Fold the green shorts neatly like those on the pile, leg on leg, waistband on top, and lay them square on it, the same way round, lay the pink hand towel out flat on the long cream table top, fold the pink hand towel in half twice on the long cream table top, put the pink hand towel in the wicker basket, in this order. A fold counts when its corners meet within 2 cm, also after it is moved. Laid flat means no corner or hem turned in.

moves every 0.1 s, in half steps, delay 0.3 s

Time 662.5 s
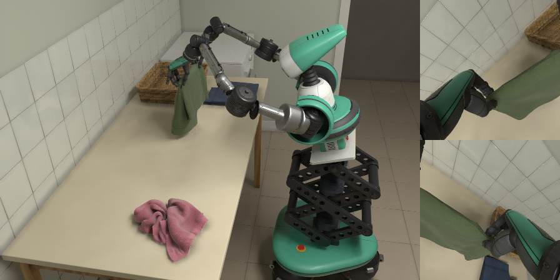C531 R478688740498600500405498530005t516528624i521548625m504548626r487547622l472549610e566684771 L463689692498600501595502470005t515471624i521451625m505451626r487451623l472413610e525678616

B492474503
B491468504
B490462504
B489457505
B488453506
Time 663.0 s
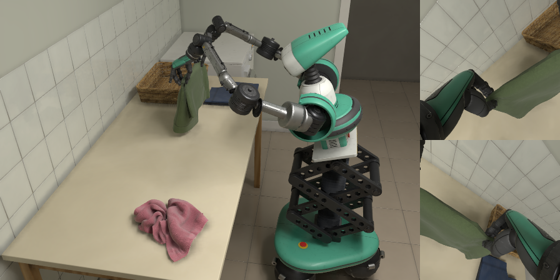C531 R482688746498600501404498529005t516528624i521548625m504548626r487547622l472549610e570684777 L467689697498600501596502471005t515471624i521451625m505451626r487451623l472413610e530678623

B486450506
B485446506
B485443507
B484441507
B484440507
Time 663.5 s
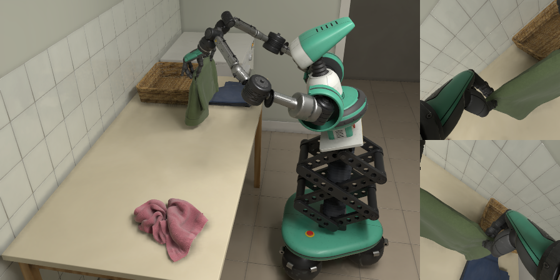C531 R495688767498600500404498527005t516528624i521548625m504548626r487547622l472549610e583684802 L480689718498600501596502473005t515471624i521451625m505451626r487451623l472413610e547678647

B484440507
B484440507
B484442507
B485443507
B485446506
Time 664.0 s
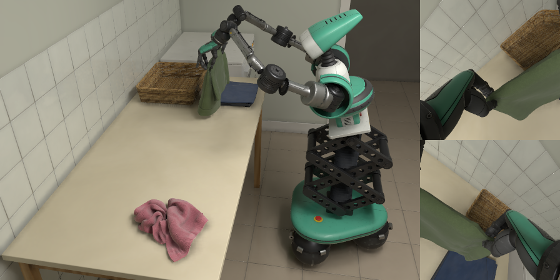C531 R508688790498600500403498525005t516528624i521548625m504548626r487547622l472549610e594684825 L495689740498600501597502475005t515471624i521451625m505451626r487451623l472413610e561678668

L501498498501500498500 B486449506
L501498498 B488453505
B489458505
B490463505
B491468504
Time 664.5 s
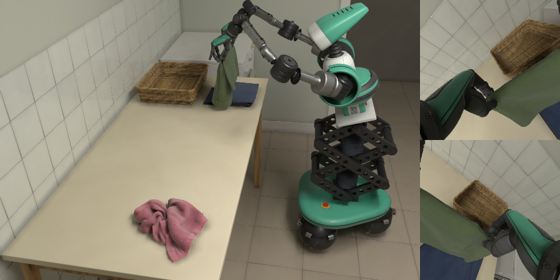C531 R521688814498600500403498523005t516528624i521548625m504548626r487547622l472549610e606684850 L510689764498600500597502477005t515471624i521451625m505451626r487451623l472413610e577678693

B493474503
B495481502
B496487501
hold
hold
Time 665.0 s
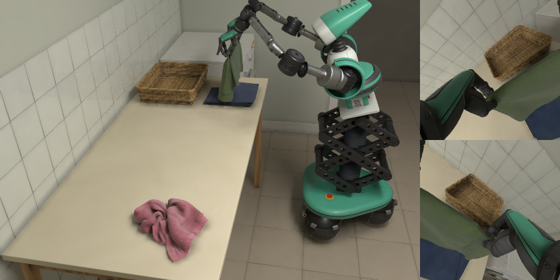C531 R530688830498600500402498521005t516528624i521548625m504548626r487547622l472549610e614684869 L519688780499600500598501479005t515471624i521451625m505451626r487451623l472413610e588678711

hold
hold
hold
hold
hold
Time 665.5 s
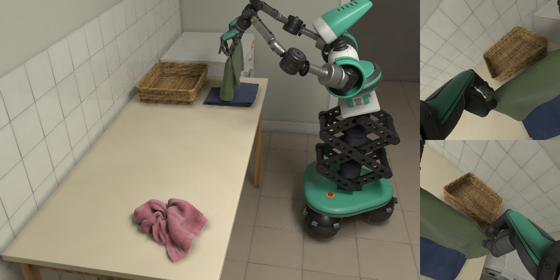C531 R531688831498600500402498521005t516528624i521548625m504548626r487547622l472549610e615684870 L520689781499600501598501479005t515471624i521451625m505451626r487451623l472413610e589678712

hold
hold
hold
hold
hold
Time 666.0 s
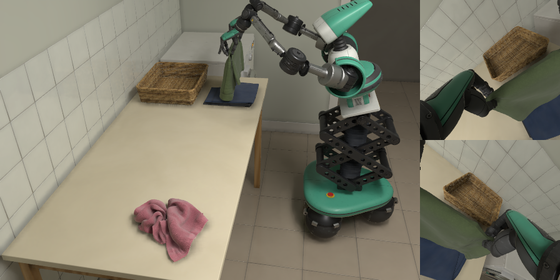C531 R531688831498600500402498521005t516528624i521548625m504548626r487547622l472549610e615684870 L520689782499600501598501479005t515471624i521451625m505451626r487451623l472413610e589678712

hold
hold
hold
R497498501501500503500 L497498501501500503500
R495498502500500504500 L495498502500500504500
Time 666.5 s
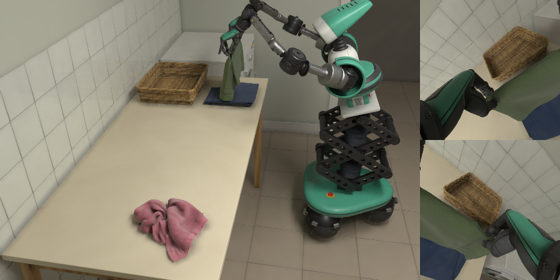C531 R531688831498600500402498521005t516528624i521548625m504548626r487547622l472549610e615684870 L520689782499600501598501479005t515471624i521451625m505451626r487451623l472413610e589678712

R492500504502500507500 L491498501502500507500
R488500504501500509500 L488498504501500509500
R483498504502500511500 L483498504502500511500
R481498506503500514500 L481500506503500514500
R481500506503500514500 L481500506503500514500
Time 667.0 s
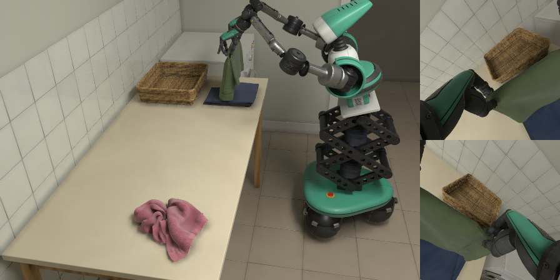C531 R529688832495600501402495521005t516528624i521548625m504548626r487547622l472549610e615684871 L518689782496600501598505479005t515471624i521451625m505451626r487451623l472413610e589678712

R479502505503500514500 L481500506503500516500
R479500505503500514500 L479498505503500516500
R481500506503500514500 L479498505503500514500
R481500506503500516500 L479500505505500515500
R480500507503500516500 L481500506504500517500
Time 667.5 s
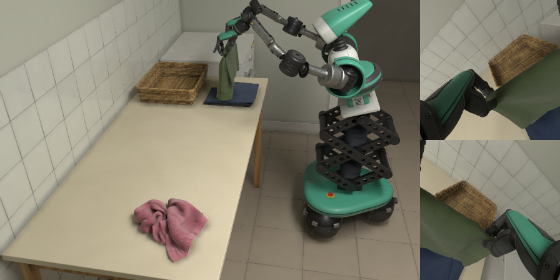C531 R523689833483598503404482521005t516529624i522548625m504549626r487547622l472549610e615686872 L513689784483599504596517479005t515470624i521451625m505451626r487451623l472413610e588680711

R478500507503500514500 L481500506503500516500
R479500505503500514500 L481500506503500514500
R479500505503500516500 L479500505503498514500
R479500505503500516500 L479498505503500516500
R480500507503500514500 L480498507503500516500e501500498
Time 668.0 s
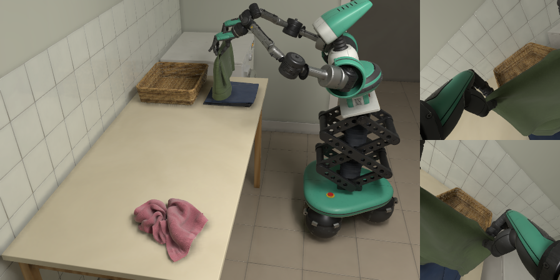C531 R517689835470595506407469520005t516529624i522549625m504549627r487547622l472549610e616689874 L506689785470595507593531480005t515470624i521451625m505451626r487451623l472413610e588682710

R480500507503500514500 L481500506503500514500
R483498504503500514500 L483498504503500514500
R486500503502500511500 L486500503502500511500
R490500503501500509500 L490500503501500509500
R495500502502500507500 L495498502502500507500
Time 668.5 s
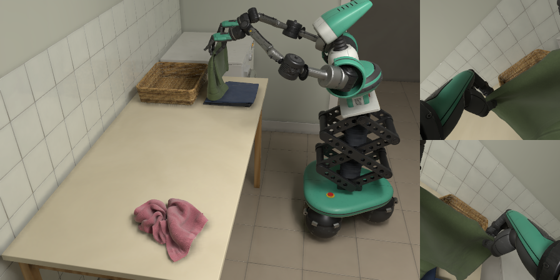C531 R510689837457590509412456519005t516530624i522549625m504549627r487547622l472549610e616691875 L500689787457590509588544481005t515470624i521451625m505450626r487451623l472413610e587683710

R497498501 L497498501
hold
hold
hold
hold
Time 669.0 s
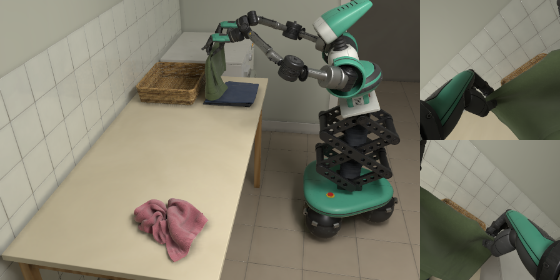C531 R507689838451587510415450518005t516530624i522550625m504549627r487547622l472549610e616693876 L497689788451587510585550482005t515470624i521451625m505450627r487451623l472413610e587685709

hold
R503496499 L503496499
hold
R503496499
hold
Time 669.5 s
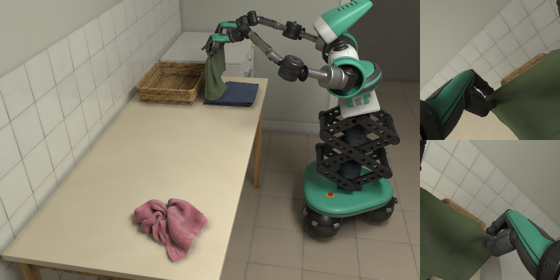C531 R507689838451587510415450518005t516530624i522550625m504549627r487547622l472549610e615693875 L497689788451587510585550482005t515470624i521451625m505450627r487451623l472413610e587685710

hold
hold
R502494501 L503494499
R502492501 L503490499
R502486501 L502486501
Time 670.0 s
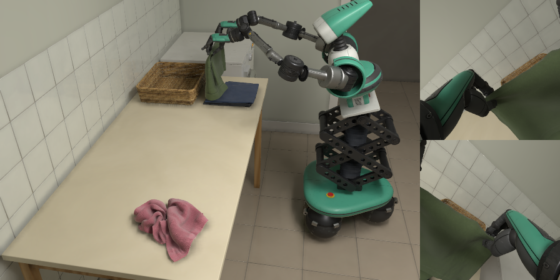C531 R507689837451587510415450518005t516530624i522550625m504549627r487547622l472549610e615693875 L497689788451587510585550482005t515470624i521451625m505450627r487451623l472413610e587685709

R500484500e501484496 L502484501
R499480502e498482493 L499480502
R499478504 L497478501
R495476502 L496476500
R491478501 L493478502
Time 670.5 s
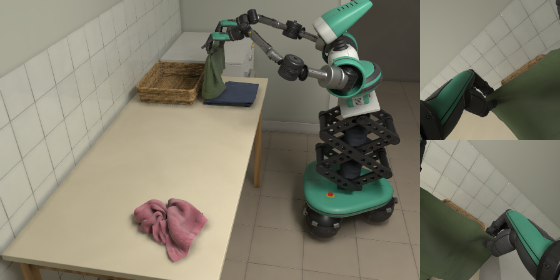C531 R507687837451587510415450518005t516530624i522550625m504549627r487547622l472549610e616691875 L497687788451587510585550482005t515470624i521451625m505450627r487451623l472413610e587684710

R487482501 L489482502
R483488504 L484488503
R485492505 L484492503
R488494504 L486496503
R490496503 L489496502
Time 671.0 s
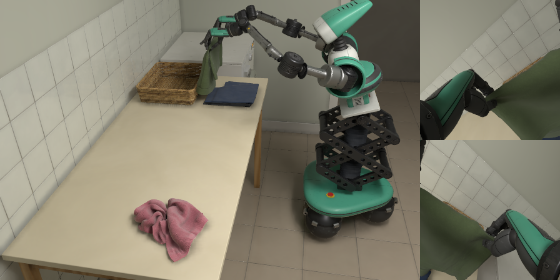C531 R505682838451587510415450518005t516530624i522550625m504549627r487547622l472549610e614689872 L495682789451587510585550482005t515470624i521451625m505450627r487451623l472413610e587682714

R494498500 L493496502
hold
R500498500
hold
hold
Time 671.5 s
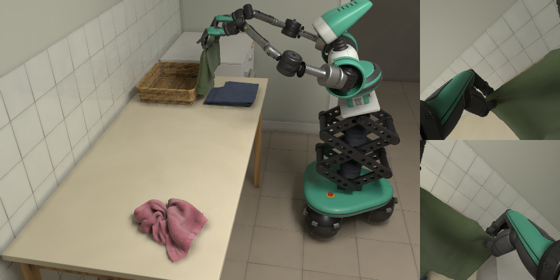C531 R501681839451587510415450518005t516530624i522550625m504549627r487547622l472549610e613688869 L491681790451587510585550482005t515470624i521451625m505450627r487451623l472413610e586682718

hold
hold
hold
hold
hold
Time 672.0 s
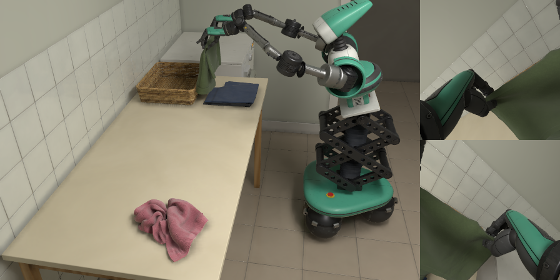C531 R501681839451587510415450518005t516530624i522550625m504549627r487547622l472549610e613688869 L491681790451587510585550482005t515470624i521451625m505450627r487451623l472413610e586682718

hold
hold
hold
hold
hold
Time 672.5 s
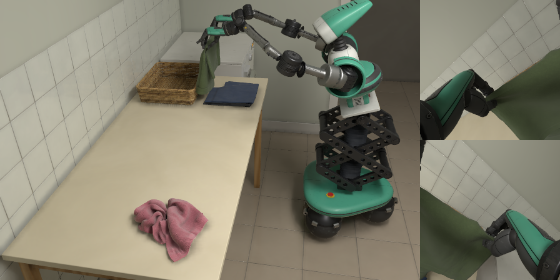C531 R501681839451587510415450518005t516530624i522550626m504549627r487547622l472549610e613688869 L491681790451587510585550482005t515470624i521451625m505450627r487451623l472413610e586682718

hold
hold
hold
R497498501 L498498499
R493498502501500503500 L493498502501500503500
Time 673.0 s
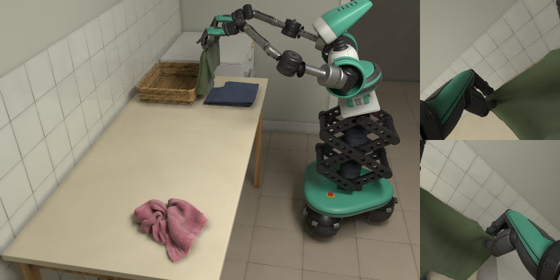C531 R501681839451587510415450518005t516530624i522550625m504549627r487547622l472549610e613688869 L491681790451587510585550482005t515470624i521451625m505450627r487451623l472413610e586682718

R489500502502500505500 L489500502502500505500
R486504503502500507500 L484502503502500507500
R483508504502500511500 L482508502502500511500
R486514503503500514500 L486514503501500513500
R493522502502500511500 L493522502502500511500e500510483
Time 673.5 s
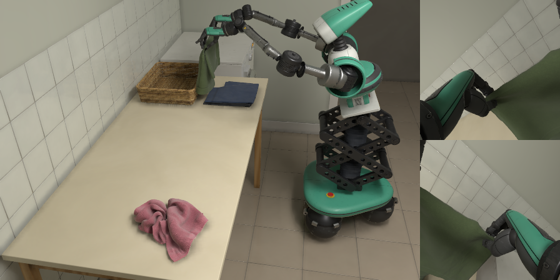C531 R500681839450586511416448518005t516530624i522550626m504550627r487547622l472549610e612688868 L489681790450586511584552482005t515470624i521451625m505450627r487451623l472413610e586683718

R500526500501500509500 L500526500503500510500
R504528500502500507500 L504528500502500507500
R504532500502500507500 L503530499502500507500
R502530501502500507500 L503530499
R500530500t504539481 L503532499500500504500
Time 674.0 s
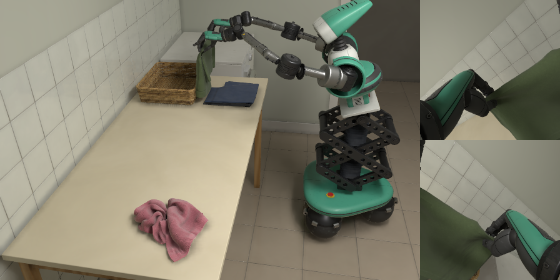C531 R496686840442580513421440517005t516530624i522550626m504550627r487547622l472549610e613693871 L485686791442580513578560483004t515470624i521451625m505450627r487451623l472413610e585686716

R503530499500498504500e507514515 L503530499502500507500
R505530498502498507500e510514519 L504530500502500507500
R509528499501500509500 L507528498502500507500
R511526498501500509500 L511526498502500507500e503510482
R514530497502500507500 L514528497502502507500
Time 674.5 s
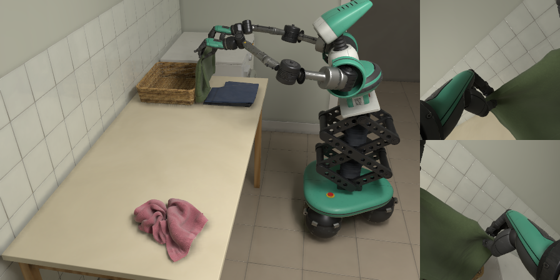C531 R496695840438577513425436516005t516530623i522550626m504550627r487547622l472549610e614698875 L486695791437577513575564484004t515470624i521451625m505450627r487451623l472413610e584691712

R516528497502500507500 L514526497501500509500
R516528497502500507500 L516528497502500507500
R516526497502500507500 L516528497502500507500
R517526496502500505500 L517524496
R518524496502500505500 L518524496500500504500
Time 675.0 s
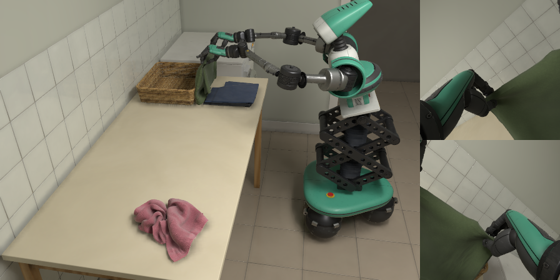C531 R499703839432572514429431515005t516531623i522550626m504550627r487547622l472549610e616703879 L488703790432572515570569485004t515470624i521451625m505450627r487451623l472413610e585695707

R517522496500500504500 L518520496500500504500
R516516497500500504500 L516518497500500504500
R511512498 L511512498500500504500
R509508499501500503500 L509508499
hold
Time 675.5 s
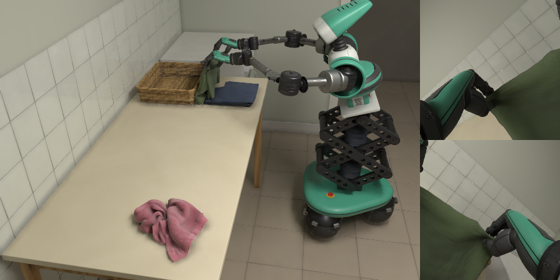C531 R503710839429568515433427514005t516531623i522551626m504550627r487547622l472549610e619709883 L493710789429569515567573486004t515470624i521451625m505450627r487451623l472413610e585700703

hold
hold
hold
hold
hold
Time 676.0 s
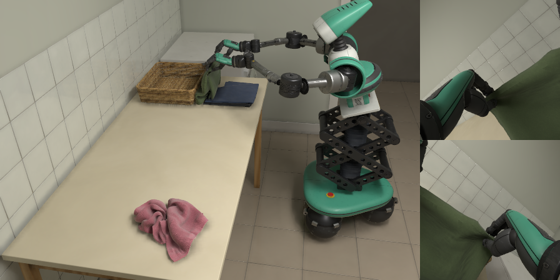C531 R505712838427567515434426514005t516531623i522551626m504550627r487547622l472549610e620710884 L494712789428567516566574486004t515470624i521451625m505450627r487451623l472413610e586702701

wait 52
R505498498 L505498498
R510500497 L510500497
R516500497e506494507 L517500496e504496491
R520500497 L521502495e505496487
R526502495 L526502495501500503500e505500487
R530506494 L527506495e505504487
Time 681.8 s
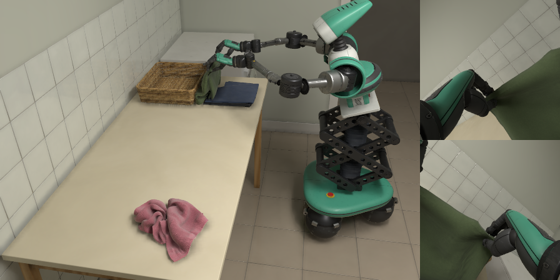C531 R506712838427567515434426514005t516531623i522551626m504550627r487547622l472549610e620710884 L495712789428567516566574486004t515470624i521451625m505450627r487451623l472413610e586702701

R531506492 L530504494e509500482
R531508492 L532506495
R531508492 L530508494
R530508494500502500500 L530510494
R528508493 L528508493
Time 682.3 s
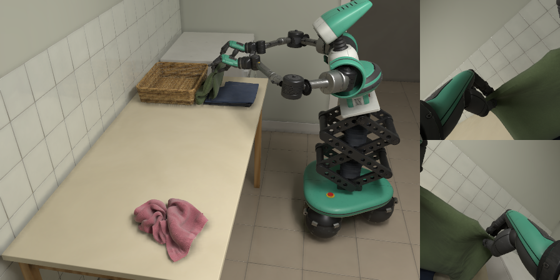C531 R513713836427567515434426514005t516531623i522551626m504550627r487547622l472549610e623710887 L503713787427567516565575486004t515470624i521451625m505450627r487451623l472413610e588702697

R530510494 L528510493
R530512494 L530512494
R527514495 L528514493
R526514495 L526514495
R526516495 L527514495
